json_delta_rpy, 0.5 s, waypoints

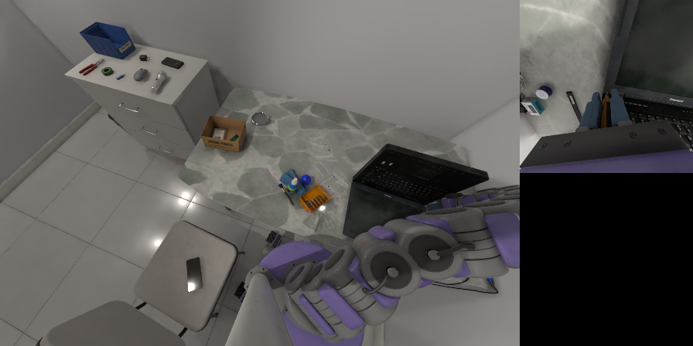R 602 -350 61, 21 3 -98, -52 85 -9, 19. Base. Camera 26 173 796, 38 24 -89, 54 -84 0

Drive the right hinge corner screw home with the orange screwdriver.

{"arm": {"position": {"x": 2.4, "y": -3.8, "z": -8.8}, "rotation": {"roll": -6.7, "pitch": -2.4, "yaw": 27.0}, "grip": 0.00}, "base": {"forward": -0.2, "left": -0.1, "turn_left": 0.0}}
